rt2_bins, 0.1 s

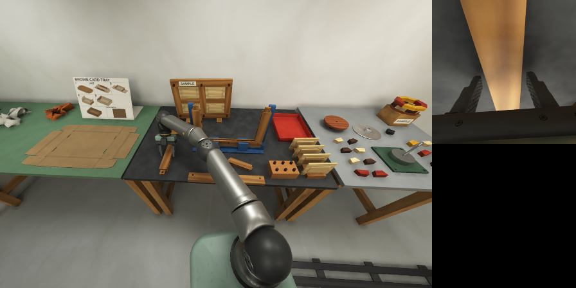R 606 339 22, -42 8 -91, -20 -98 0, 63. Base. Head -9 47. Camera 11 137 706, 67 -11 -73, -16 -99 0

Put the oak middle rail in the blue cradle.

0 128 129 128 128 128 128 110 128 128 128 128 128
